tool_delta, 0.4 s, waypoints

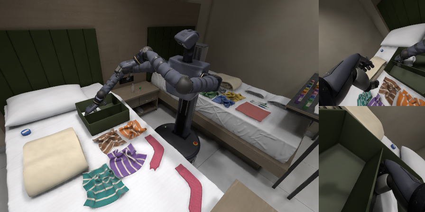R -504 833 982, -3 100 -2, -76 -3 -64, 19, tips 15 29 125, 21 63 125, 4 63 126, -13 65 121, -27 66 110. L -206 406 910, -25 97 -4, 95 25 18, 43, tips 15 -18 124, 21 -75 126, 4 -76 125, -13 -76 122, -27 -78 110. Base. Camera 1437, 4 56 83, 100 -7 0

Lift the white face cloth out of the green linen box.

R500500501500500500484t500508500i500491500m500490499r500493500l500490500 L500500500500500500499t500500500l499501500 B500500500
